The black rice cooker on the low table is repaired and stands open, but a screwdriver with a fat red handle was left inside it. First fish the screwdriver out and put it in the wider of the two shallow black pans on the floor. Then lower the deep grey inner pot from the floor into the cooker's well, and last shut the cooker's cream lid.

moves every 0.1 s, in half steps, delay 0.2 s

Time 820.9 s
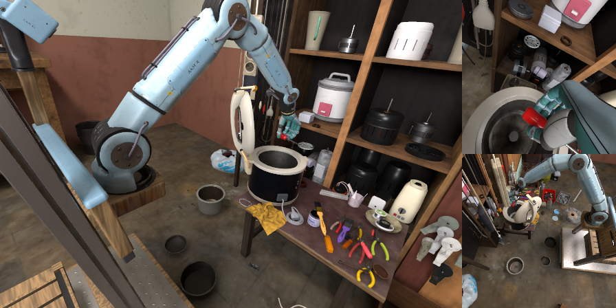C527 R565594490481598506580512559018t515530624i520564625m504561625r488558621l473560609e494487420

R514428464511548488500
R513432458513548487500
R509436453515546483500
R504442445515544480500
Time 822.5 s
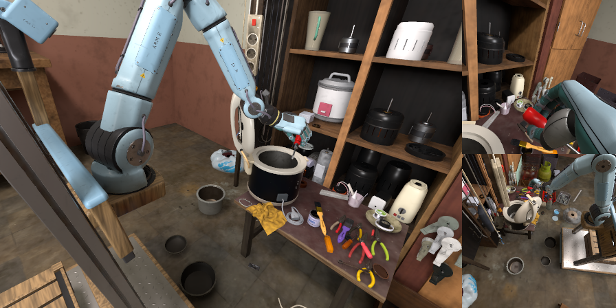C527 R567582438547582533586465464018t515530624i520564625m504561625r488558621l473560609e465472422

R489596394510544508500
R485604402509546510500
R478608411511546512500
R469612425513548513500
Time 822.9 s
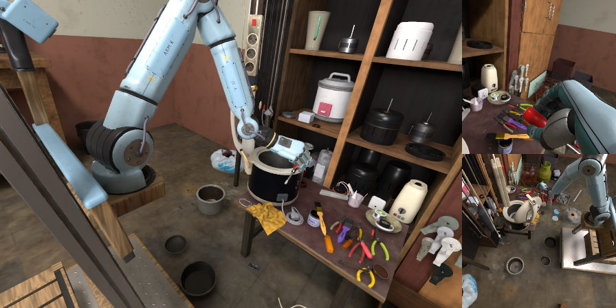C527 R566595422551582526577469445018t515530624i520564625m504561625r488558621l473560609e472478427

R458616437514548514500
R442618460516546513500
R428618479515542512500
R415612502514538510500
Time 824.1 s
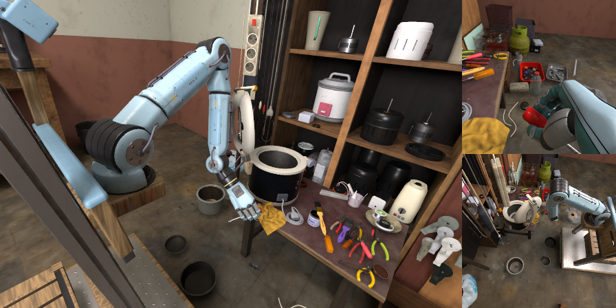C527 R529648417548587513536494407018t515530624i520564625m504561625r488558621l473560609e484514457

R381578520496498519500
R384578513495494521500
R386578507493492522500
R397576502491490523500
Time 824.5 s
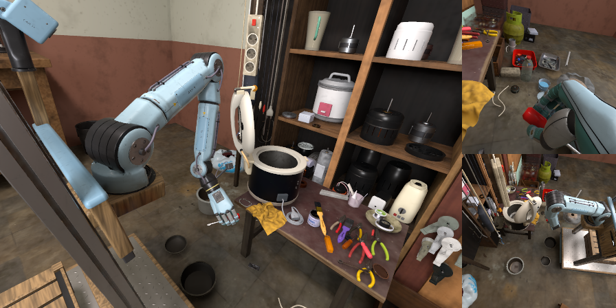C527 R507663422538592511537495407018t515530624i520564625m504561625r488558621l473560609e476528469

R410572498493490522500
R430564496492492517500
R450554497495494513500
R472534497
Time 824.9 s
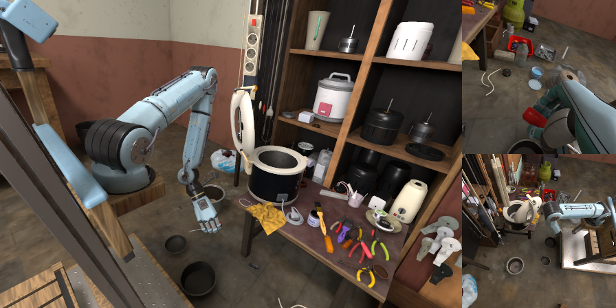C527 R491676422527596508542496410018t515530624i520564625m504561625r488558621l473560609e472540474

R486516497
hold
hold
hold
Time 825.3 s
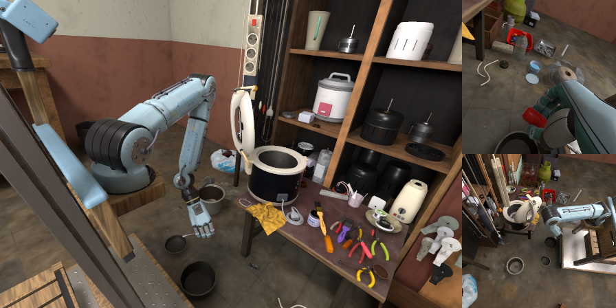C527 R487680422524597507544496410018t515530624i520564625m504561625r488558621l473560609e472545476

hold
hold
R502498499
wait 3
R500500500
R500504500
R500514500e501516502
R500526500e507530503
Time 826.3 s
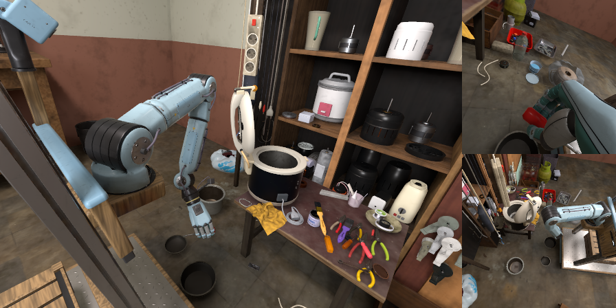C527 R487681422524597507544496410018t515530624i520564625m504561625r488558621l473560609e472545476

R500538500e508544504
R500550500e512554507
R500560500e510566508
R500552500e508560509
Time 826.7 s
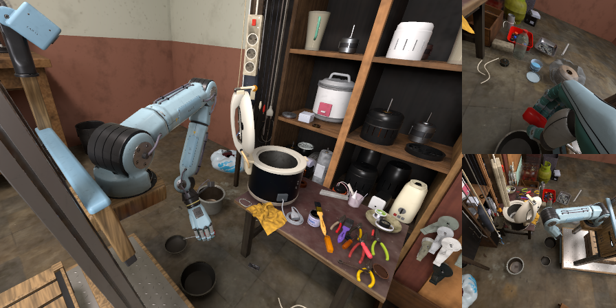C527 R487686422524597507544496410018t515530624i520564625m504561625r488558621l473560609e473549476

R500546500e507552507
R500548500e509554506
R500552500e510560508
R500554500e510562508
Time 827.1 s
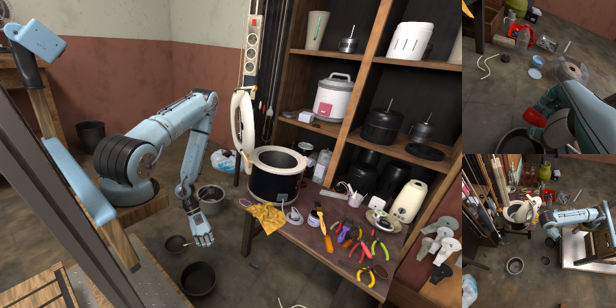C527 R488695422524597507544496410018t515530624i520564625m504561625r488558621l473560609e474559477

R500556500e508562509
R500558500e508566509
R500558500m501497499r499498499e508566509
R499558498e508566509
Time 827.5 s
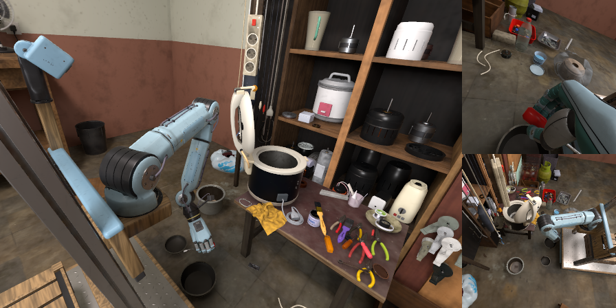C527 R488706422524597507544496410018t515530624i520564625m504561625r488558621l473560609e476572479

R499558498e510566508
R499556498e510564508
R499556498e508564509
R500556500e508564509
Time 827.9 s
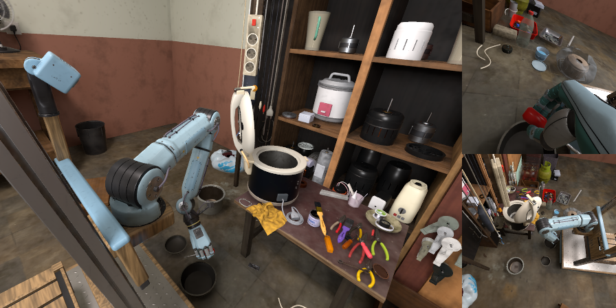C527 R488714422524597507544496410018t515530624i520564625m505561625r487558621l473560609e477580480

R500556500e508564509
R500558500e510566508
R499556498e510564508
R499548498e509558506
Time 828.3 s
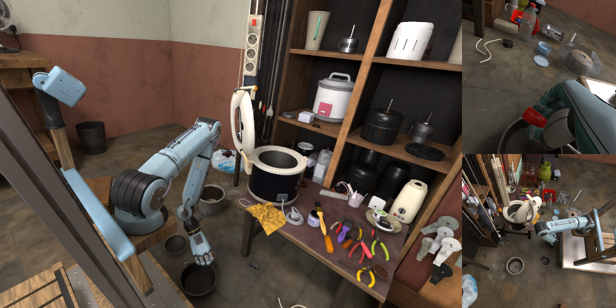C527 R488724422524597507544496410018t515530624i520564625m505561625r487558621l473560609e479591481

R499536498e506544506
R499524498e507530503
hold
hold
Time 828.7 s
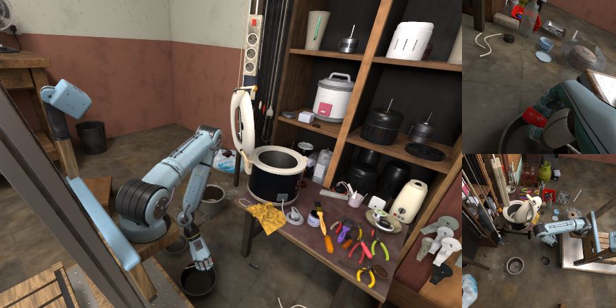C527 R487732422524597507544496410018t515530624i520564625m505561625r487558621l473560609e480602483

hold
hold
hold
R498518501503500505500
R497540499507500510500
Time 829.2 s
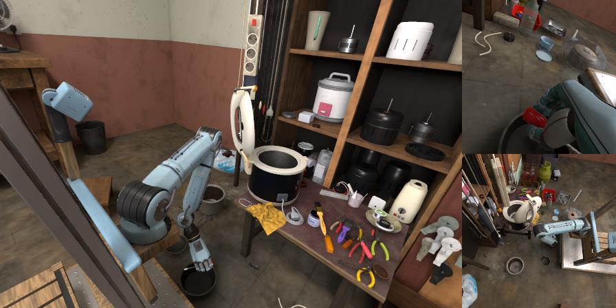C527 R487733422524597507544496410018t515530624i520564625m505561625r487558621l473560609e481602483

R497566499508500512500
R497582499509500510500
R498592501
R500596500504500507500
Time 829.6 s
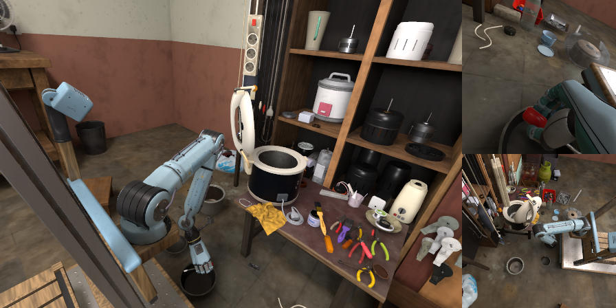C527 R487740422519598510544501410018t515530624i520564625m505561625r487558621l473560609e485610481

R500588500
R499576498
R499558498
R500544500
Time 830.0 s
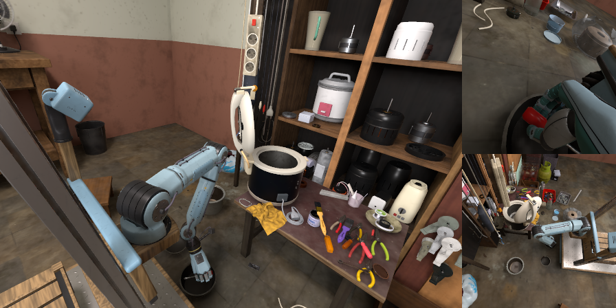C527 R487754422516598512544504410018t515530624i520564625m505561625r487558621l473560609e488621480

R500526500
hold
hold
hold
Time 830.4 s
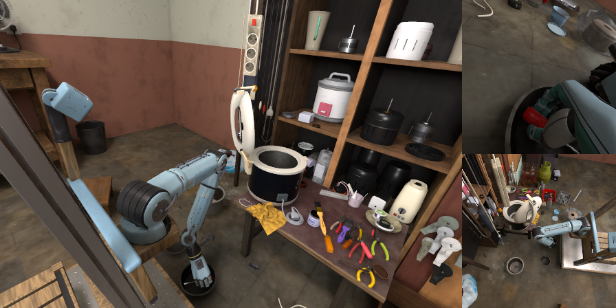C527 R487763422516598513544504410018t515530624i520564625m505561625r487558621l473560609e488630479

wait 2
R500496500t500513497i500492498m500498500r501499500
Rt500504499i500497499m500499500r500499500
R500494500t500499500i500501500m500500499r499500500
R500492500m500501500r500501500l500501500
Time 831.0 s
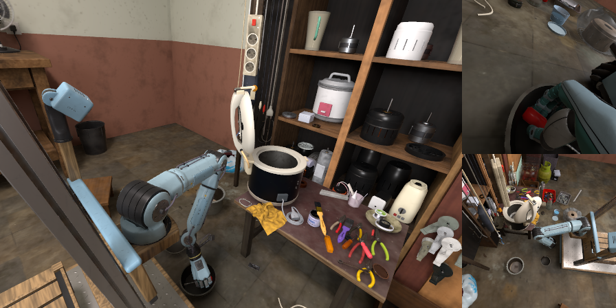C527 R487763422516598513544505410019t515529624i521564625m505561625r487558622l473560609e488630479

R500478500i500501500m500501500l500502500
R500460500t500499500i500501500m500502500r500502500l500502500
R500438500t500497500i500503500m500503500r500503500l500504500
R499422506502498499500t500494500i500507500m500508500r500509500l500509500
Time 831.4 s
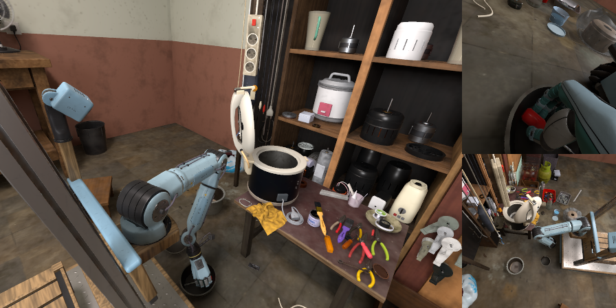C527 R487760422516598513544505410021t515528624i521566625m505563625r487559622l473562609e488627480

R495422528503488493500t500491500i500510500m500511500r500513500l500511500
R491430554505478487500t500491500i500509500m500511500r501511500l500513500
R484452581508468483500t500494500m499507500r501510500l500510500
R481470597510462479500
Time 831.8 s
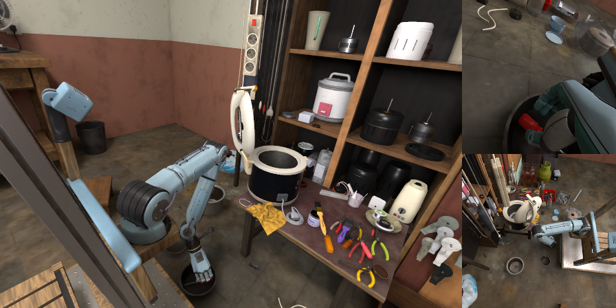C527 R486748426518597515549505413040t515519624i521575625m505574625r487572622l473574609e484616482

R479484606510458479500
R477488609512458478500
R477484612510456479500
R476480615511456481500
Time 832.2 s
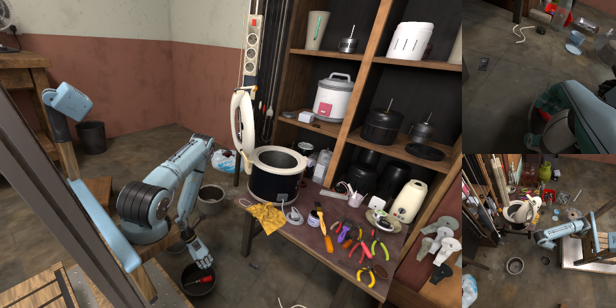C527 R484745440524594523565502424046t515516624i521577625m504577625r488577622l473580609e472613487

R476472618508454483500
R475466621506454484500
R475460623503454483500e410460505
R474456626503454483500
